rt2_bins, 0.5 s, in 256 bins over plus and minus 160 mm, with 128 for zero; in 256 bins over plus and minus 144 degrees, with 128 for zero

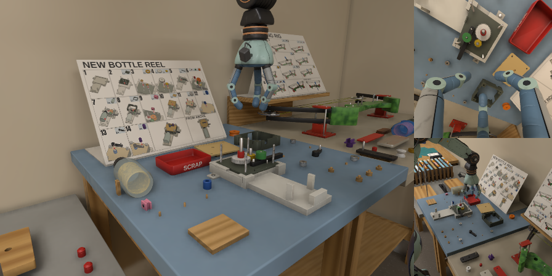R 438 34 153, 0 0 -100, 100 0 0, 50, tips 0 -33 147, 28 16 147, -29 17 147. Base. Camera -22 525 243, 77 -58 -26, -60 -80 -1

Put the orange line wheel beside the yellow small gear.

0 221 67 129 128 128 114 165 128 128 128 128 128 128 128 128 128 128 128 128
